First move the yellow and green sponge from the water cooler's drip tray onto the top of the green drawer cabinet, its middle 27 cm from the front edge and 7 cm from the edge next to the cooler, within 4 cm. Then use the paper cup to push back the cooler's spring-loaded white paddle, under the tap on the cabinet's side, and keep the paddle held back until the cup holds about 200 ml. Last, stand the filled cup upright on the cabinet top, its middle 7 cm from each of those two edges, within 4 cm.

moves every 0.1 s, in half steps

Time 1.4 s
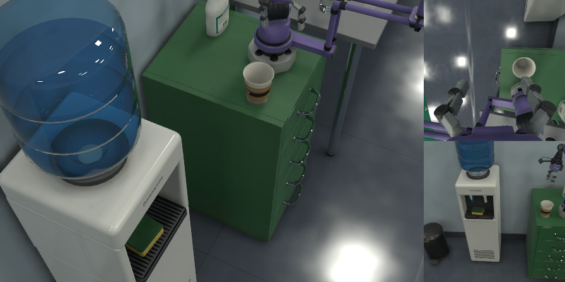C553 R546750528510595470410522538082

R500500500500500500460
R488506502501490506460
R470514503504476515460
R452526505508458525500
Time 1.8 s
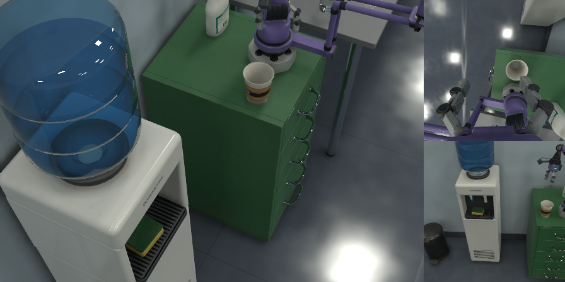C553 R543752528508596473406516530079

R435538510511440533460
R433544514515432532460
R440546517516432526480
R450544518515436520500
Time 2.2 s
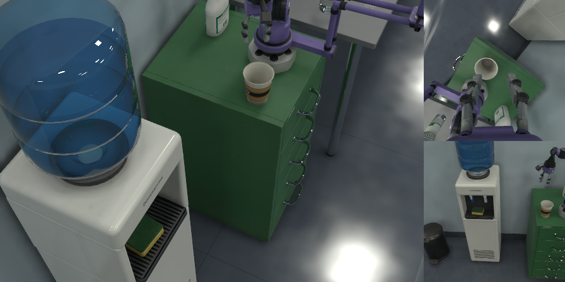C553 R528761532497599485403493477038

R464536516512448512500
R476530514509462507500
R482528513507466503500
R482526513507466503500
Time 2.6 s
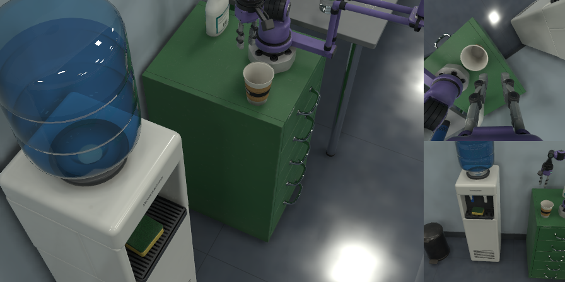C553 R523768535495600492415491448022

R482528515508466501500
R483536521510454498500
R484546529511438494500
R491552534509428491500
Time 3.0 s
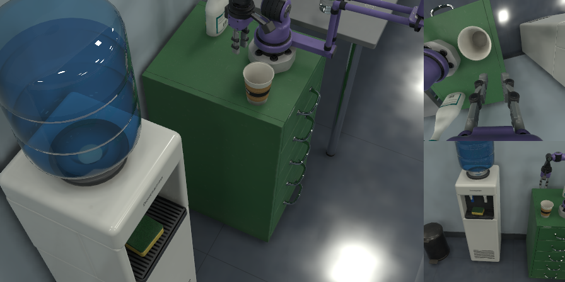C553 R520777540500600498442498419022

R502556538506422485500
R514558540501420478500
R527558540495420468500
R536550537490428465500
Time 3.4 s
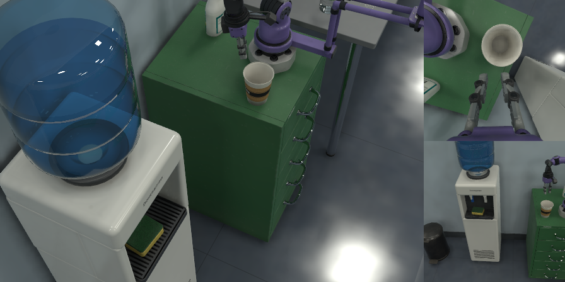C553 R524790549520598501499502400022

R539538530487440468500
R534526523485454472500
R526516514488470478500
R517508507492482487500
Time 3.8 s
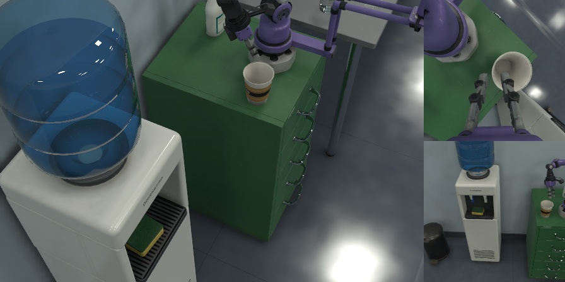C553 R531795553538593500528489405022

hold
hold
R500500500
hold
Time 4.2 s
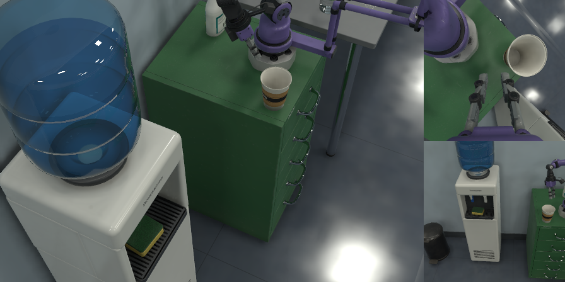C553 R531795554538592500530488405022

R509500495502496500500
R526498486504488499500
R539498478502478500500
R547500474500472500500
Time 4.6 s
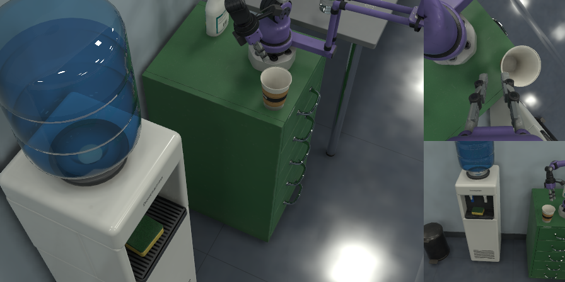C553 R537795550538592506541490409022

R541512479498476498500
R524532488
R510544496498496498500
R502540500
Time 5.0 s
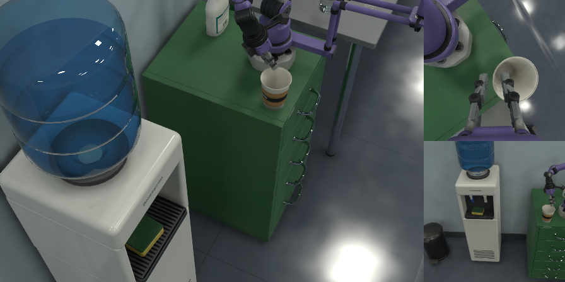C553 R542802548538592509549488414022

R502534500
R502532500
R500524502
hold
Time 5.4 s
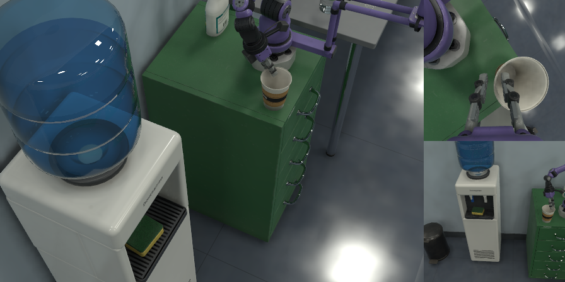C553 R543808548538592509549488414022

hold
hold
R500500500500500500478
hold
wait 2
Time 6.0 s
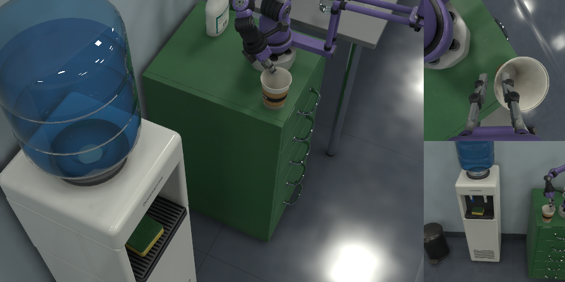C553 R542808548538592509549488414022

hold
hold
hold
hold
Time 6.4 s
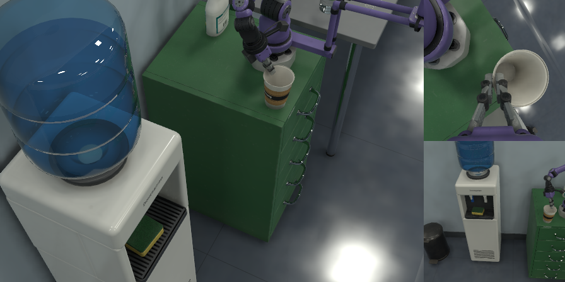C553 R542808548538592509549488414004

R496482490
R493464483
R493466479
R490476477
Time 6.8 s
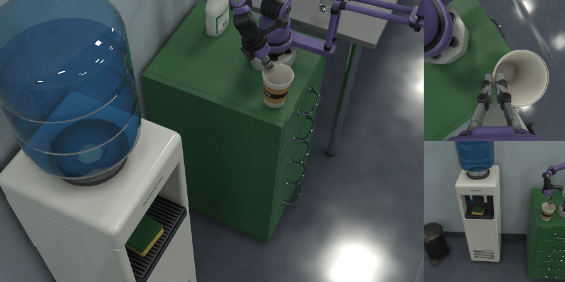C553 R541801544538592509549488413004

R493486483
hold
hold
hold
R498502476501514506500
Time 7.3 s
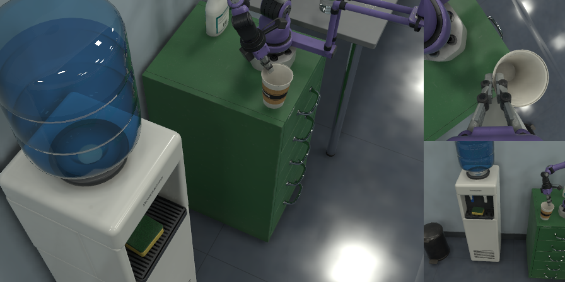C553 R540800543538592509549488414004

R498504446502528514500
R498504419500538516500
R497506401497548517500
R495508393492554515500
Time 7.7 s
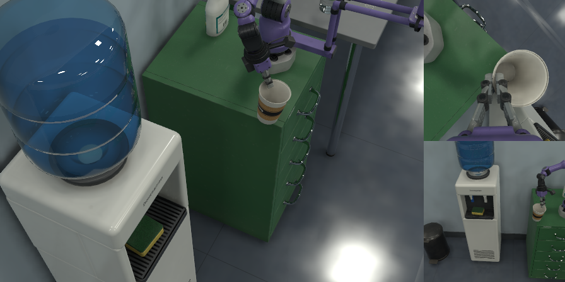C553 R540801527529596501524494403004

R495508389488558514500
R487508391485560510500
R481508392483560509500
R477512394481560507500
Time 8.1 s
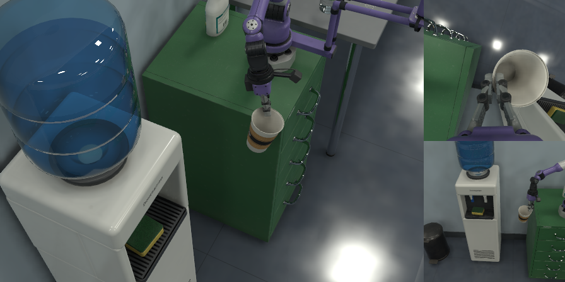C553 R537803503517597483482486403004

R476516397478560503500
R474518399478560501500
R472520399476560502500
R470522397472560500500
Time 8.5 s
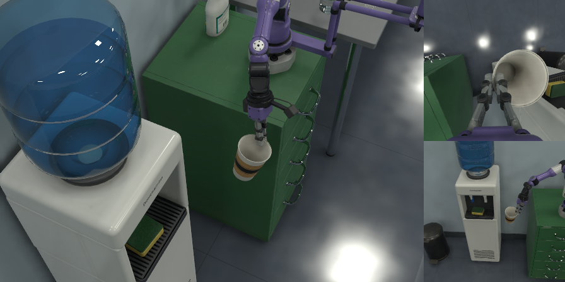C553 R531808481503593465442473423004

R468524400469558499500
R464524400467554497500
R460524401463552496500
R456524402459548494500
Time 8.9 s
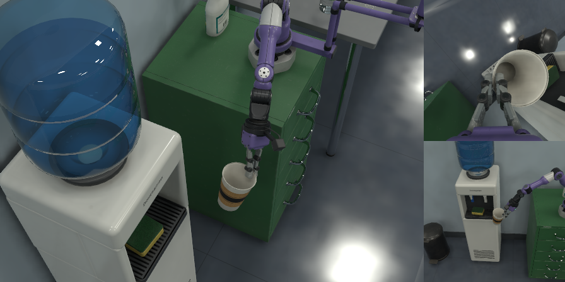C553 R524813459487583446417461461004

R454522402454544493500
R451516404450540494500
R445510409448536494500
R443506420446532492500
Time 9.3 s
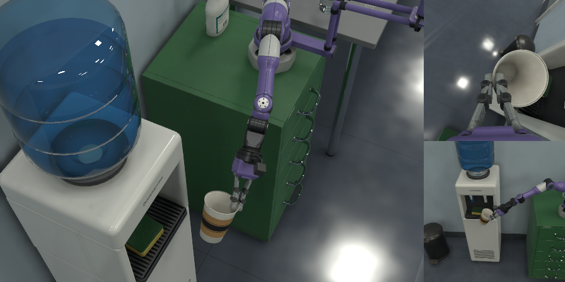C553 R514817440473565429409459497004

R441502434444528495500
R446498454447524496500
R453496471455518497500
R463494485467512499500
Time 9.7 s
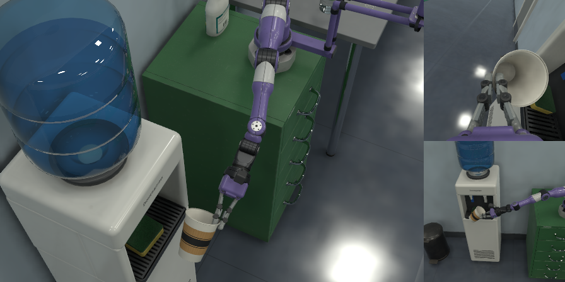C553 R503818428460537416410468529004

R475496496478506499500
R488498500488504500500
hold
R500500500
